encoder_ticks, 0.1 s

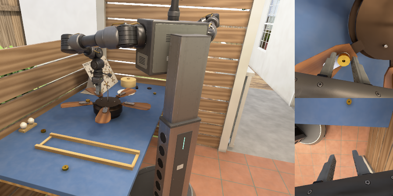R joints 114 52 -120 125 -73 6 97, 426 -350 1066, 0 0 -100, 90 -45 0, 40. L joints 76 42 -102 100 -70 -14 22, 477 305 884, 0 0 -100, -83 56 0, 37. Torso joints 841. Base. Camera -896 661 1436, 80 -45 -39, -47 -88 6
3345,2644,682,3475,1217,2112,3146,40,2916,2527,886,3185,1247,1894,2304,37,841,0,0,2048

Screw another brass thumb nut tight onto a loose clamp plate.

3347,2644,683,3475,1216,2115,3146,40,2901,2530,916,3184,1226,1886,2682,36,839,0,0,2048
